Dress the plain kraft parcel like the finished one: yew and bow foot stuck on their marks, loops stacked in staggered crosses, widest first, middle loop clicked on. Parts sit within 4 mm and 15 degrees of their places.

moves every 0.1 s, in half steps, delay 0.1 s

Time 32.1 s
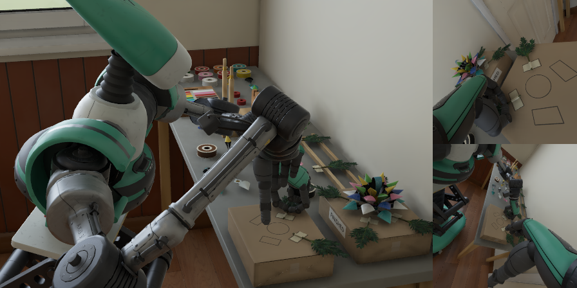C525 R522630467500600500511500599096t515488623i521606624m504606625r487607622l472604602e463628410 L542683544500600500408500538000t517463606i519448608m507456568r490459560l478459554e503661634

Lt500503500i500497500
Lt500504500i499494500m500500501r500500501l500500501
Lt500505500i499491500m500500502r500501503l500501502
Lt500503500r500501504l501502503
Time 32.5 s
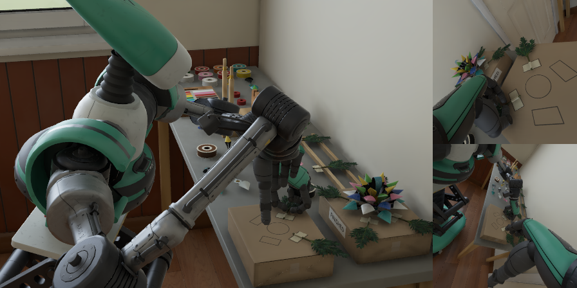C525 R522630467500600500511500599096t515488623i521606624m504606625r487607622l472604602e463628410 L542683544500600500408500539003t517467606i518442608m507456569r490459561l478460555e503661634

Lt500501500m500500502r500501503l501501503
Lt500499500m500501505r500500502
Lr500500502l500500502
hold
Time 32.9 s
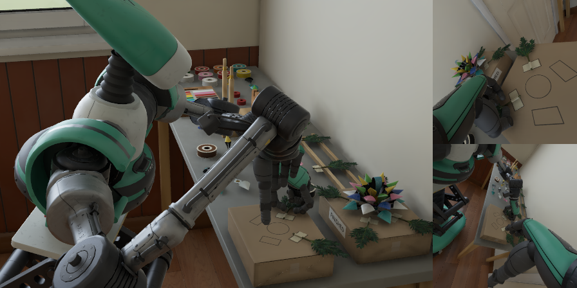C525 R522630467500600500511500599096t515488623i521606624m504606625r487607622l472604602e463628410 L542683544500600500408500539005t517468606i518438608m507457573r490460565l479461558e503661634

hold
L497494496
L494490490
L491490482
L490494475
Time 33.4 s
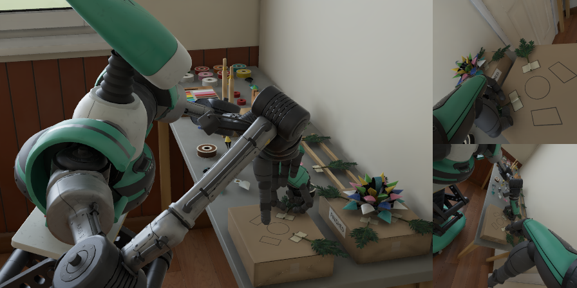C525 R522630467500600500511500599096t515488623i521606624m504606625r487607622l472604602e463628410 L541682543500600500408500539005t517468606i518438608m507457574r490460566l478461559e505661632

L491498478
L494502484
L497506492
L498508499
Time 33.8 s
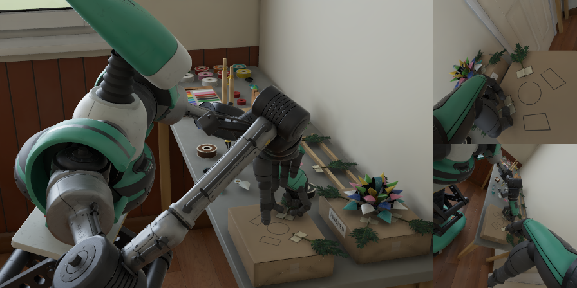C525 R522630467500600500511500599096t515488623i521606624m504606625r487607622l472604602e463628410 L539682539500600500408500539005t517468606i518438608m507457574r490460566l478461559e506662629

L497508501
L500508500
L500506500
L500506500
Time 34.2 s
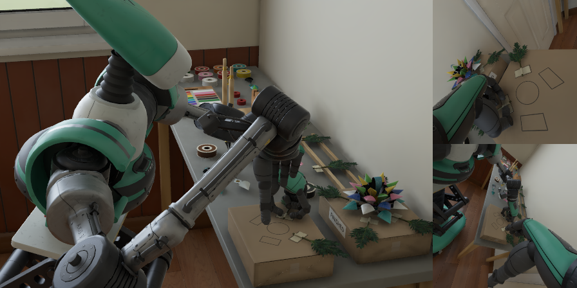C525 R522630467500600500511500599096t515488623i521606624m504606625r487607622l472604602e463628410 L539684539500600500408500539005t517468606i518439607m507457574r490460566l478461559e506663629

hold
hold
Li499500501
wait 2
L499486502t500501501
L502466510t500502501i499498502
L515452534500510500500t500501500
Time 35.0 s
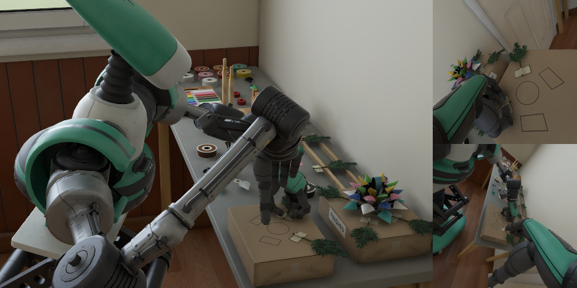C525 R522630467500600500511500599096t515488623i521606624m504606625r487607622l472604602e463628410 L539682539500600500408500539005t517468607i518438608m507457574r490460566l478461559e507662629

L528450562500520500500i500499500
R499498502 L539456590500530500500i500500499
L546464604500534500500e435440591
L550472610500536500500
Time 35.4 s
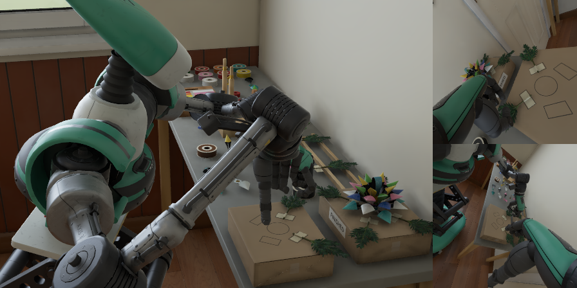C525 R522630467500600500511500599096t515488623i521606624m504606625r487607622l472604602e463628410 L546672553500600500415500553006t517469606i518437608m507457574r490460566l478461559e498652644

L550478610500536500500
L550488610500536500500
L550494610500536500500
L549502612501538503500
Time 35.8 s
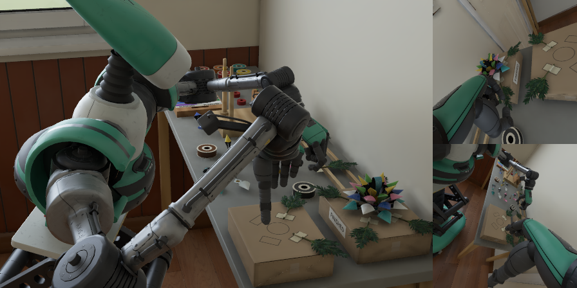C525 R522630467500600500511500599096t515488623i521606624m504606625r487607622l472604602e463628410 L556669576500600500431500572006t517469606i518437608m507457574r490460566l478461559e485643655

L549508612502538501500
L548518609500538500500
L549524607500536500500
L546536604500536500500
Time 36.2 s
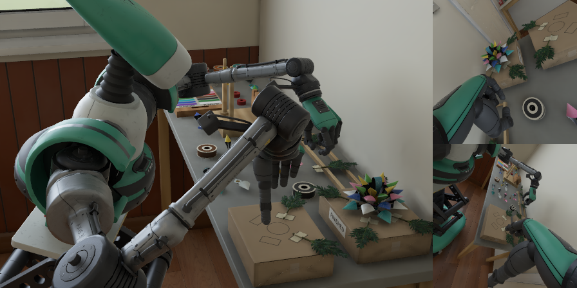C525 R522630467500600500511500599096t515488623i521606624m504606625r487607622l472604602e463628410 L567671599500600500452500588006t517469606i518437608m507457574r490460566l478461559e485643655

L545544597500536500500
L536548582502530501500
L528546562502522501500
L516540536503512499500
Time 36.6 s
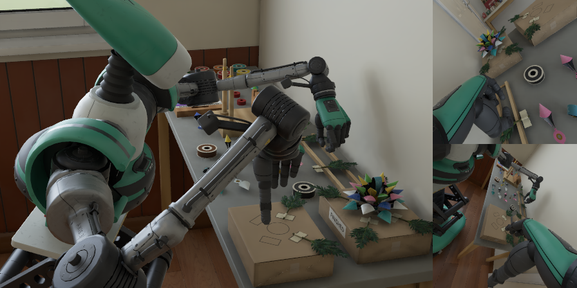C525 R522630467500600500511500599096t515488623i521606624m504606625r487607622l472604602e463628410 L575680618499600499473501596006t517469606i518437608m507457574r490460566l478461559e492648650

L507534514
L501520503
hold
hold
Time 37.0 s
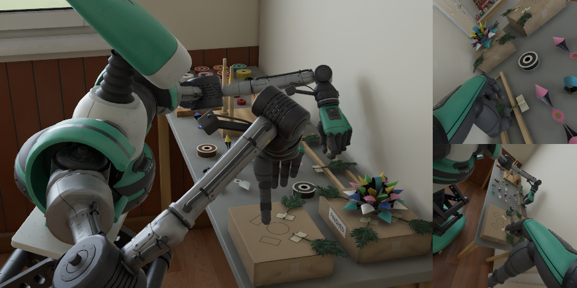C525 R522630467500600500511500599096t515488623i521606624m504606625r487607622l472604602e463628410 L577686622500600500476500597006t517469606i518437608m507457574r490460566l478461559e493649649

hold
hold
hold
L500514500
L500530500
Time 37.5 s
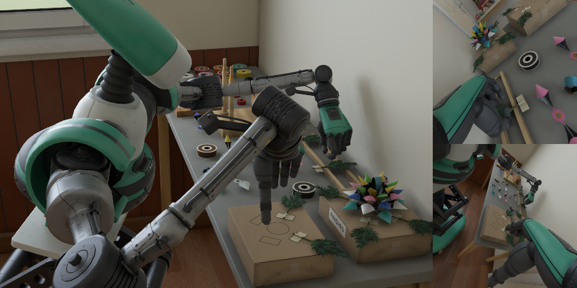C525 R522630467500600500511500599096t515488623i521606624m504606625r487607622l472604602e463628410 L577686622500600500476500597006t517469606i518437608m507457574r490460566l478461559e493649649

L500536500
L500532500
L501524498
L498516499
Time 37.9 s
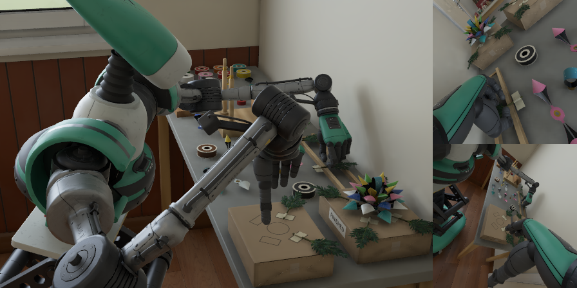C525 R522630467500600500511500599096t515488623i521606624m504606625r487607622l472604602e463628410 L577693621500600500476500597006t517469606i518437608m507457574r490460566l478461559e493651648

L498510499
L500506500
L500504500
hold
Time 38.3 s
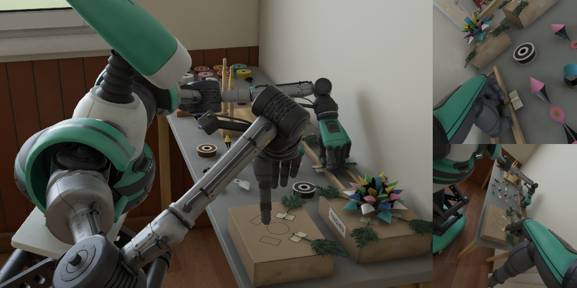C525 R522630467500600500511500599096t515488623i521606624m504606625r487607622l472604602e463628410 L577695621500600500476500597006t517469606i518437608m507457574r490460566l478461559e492652648

hold
hold
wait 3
L500502500t500497500i500503500
Lt500495500i500505500
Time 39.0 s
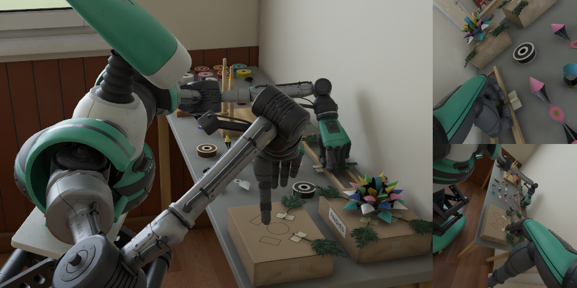C525 R522630467500600500511500599096t515488623i521606624m504606625r487607622l472604602e463628410 L577695621500600500476500597005t517468606i518438608m507457574r490460566l478461559e492652648

L500500500
Li500505500
Li500505500
Lt500499500
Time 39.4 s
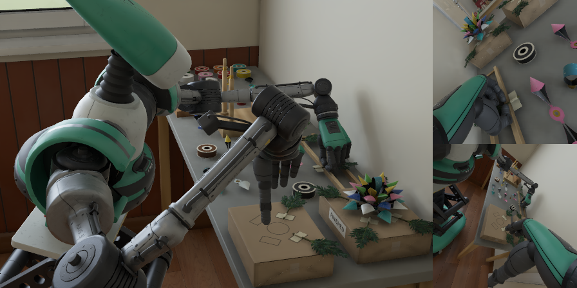C525 R522630467500600500511500599096t515488623i521606624m504606625r487607622l472604602e463628410 L577695621500600500476500597000t517464606i519444608m507457574r490460566l478461559e492652648

Lt500498500i500504500
Lt500497500i500504500
Lt500496500
Lt500500499i500501500
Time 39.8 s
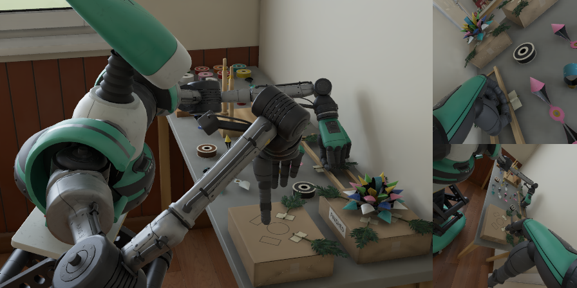C525 R522630467500600500511500599096t515488623i521606624m504606625r487607622l472604602e463628410 L577695621500600500476500597000t517462607i519447608m507457574r490460566l478461559e492652648

Lt501498498i501502498m500500499r500500499l501500499
Lt501497497i501504497m500500497r500500497l501500497
Li501503498
Lt500496498m500500497r500500497l501500497
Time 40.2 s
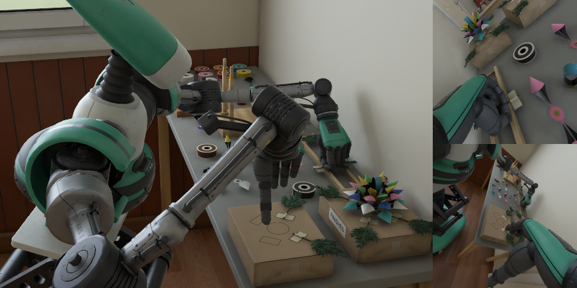C525 R522630467500600500511500599096t515488623i521606624m504606625r487607622l472604602e463628410 L577695621500600500476500597000t518462606i519448607m507457572r490460563l479461557e492652648

Li500503499m500500497r500500497
Lm500500497l500500498
Lm500500497r500500497l500499498
hold
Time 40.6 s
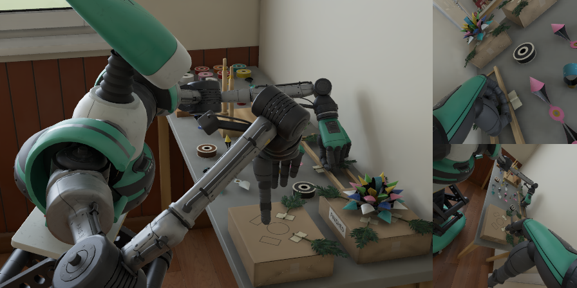C525 R522630467500600500511500599096t515488623i521606624m504606625r487607622l472604602e463628410 L577695621500600500476500597000t518462606i519448607m507457568r490460560l479461554e492652648

L500496500m500500497r500499498l500499499
L499478497
L496458494500496500500
L491444476500484500500m500499499r500499499l500499499
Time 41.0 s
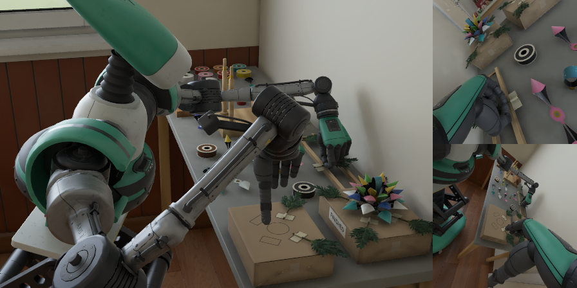C525 R522630467500600500511500599096t515488623i521606624m504606625r487607622l472604602e463628410 L577691621500600500475500597000t517462606i519448608m507457565r490459558l479460553e492651649

L484440455500468500500
L475438435500446500500
L471436422500432500500
L466440409500426500500
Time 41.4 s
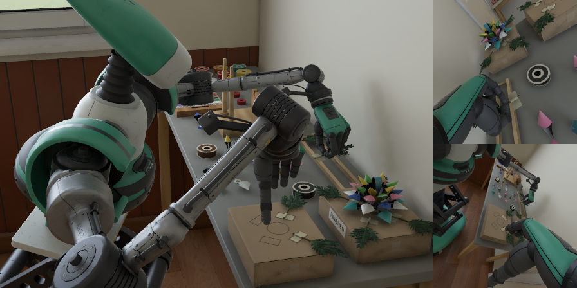C525 R522630467500600500511500599096t515488623i521606624m504606625r487607622l472604602e463628410 L572678609499600501444499583000t517462606i519448608m507456565r490458558l478459552e484645655

L464446399498424499500
L462458393498422499500
L462470393498422499500
L463482392498422499500
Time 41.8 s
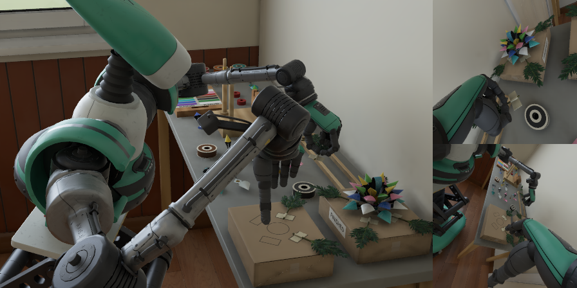C525 R522630467500600500511500599096t515488623i521606624m504606625r487607622l472604602e463628410 L564669587499600501409499542000t517462606i519448608m507456565r490458558l478459552e485644655

L462492389498422499500
L462498389498422499500
L462502393498424499500e609532383
L467504407500436500500e593502394
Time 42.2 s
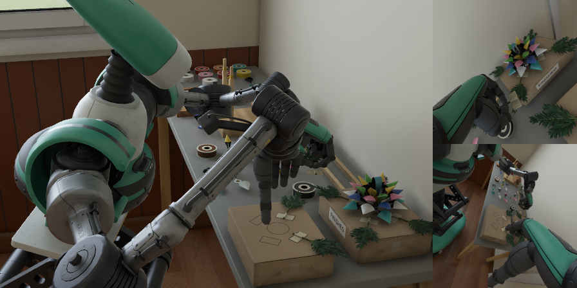C525 R522630467500600500511500599096t515488623i521606624m504606625r487607622l472604602e463628410 L557669564500600499401500488000t517462606i519448608m507456565r490458558l478459552e505654636

L472504420500450500500e578452420
L473506427499458502500e569402440
L473510423499454502500e566366427
L468514409499444502500e560360393
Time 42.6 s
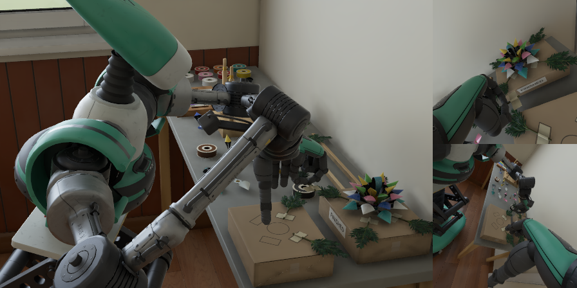C525 R522630467500600500511500599096t515488623i521606624m504606625r487607622l472604602e463628410 L551671548500600499411500455000t517462606i519448608m507456565r490458558l478459552e521637621

L469514412500440500500e543384377
L473512427500448500500e524424390
L482508454500466500500e509460425
L492502480
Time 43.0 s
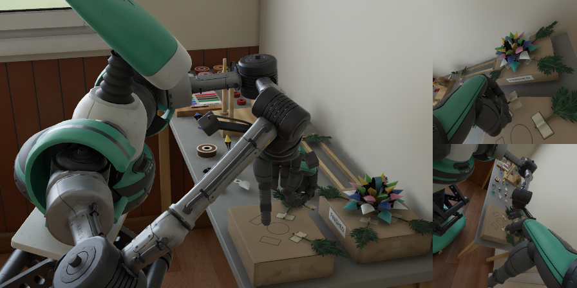C525 R522630467500600500511500599096t515488623i521606624m504606625r487607622l472604602e463628410 L546673533501600500432501426000t517462606i519448608m507456565r490458558l478459552e527619599

hold
hold
hold
hold
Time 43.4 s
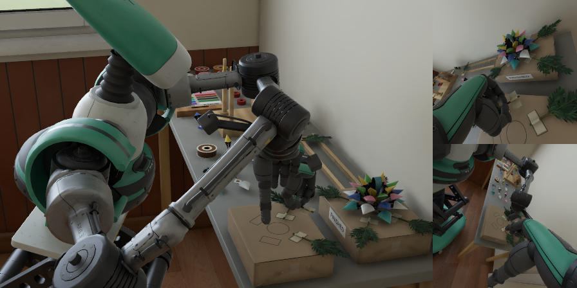C525 R522630467500600500511500599096t515488623i521606624m504606625r487607622l472604602e463628410 L545673533500600500433500426000t517462606i519448608m507456565r490458558l478459552e527619598

hold
L501500498
hold
hold
hold
